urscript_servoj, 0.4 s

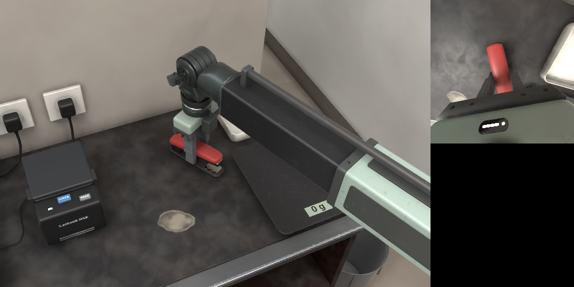R joints 69 245 0 -90 -10, 317 -716 830, 0 0 -100, -87 -50 0, 35. Torso joints 586. Camera 633 20 1737, -30 -61 -74, -91 41 3
servoj([1.2126, 0.245, -0.0009, -1.5750, -0.1670])
rq_move(173)
set_torso([0.586])

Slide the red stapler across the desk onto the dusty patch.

servoj([1.1492, 0.216, 0.0006, -1.5740, -0.1021])
rq_move(255)
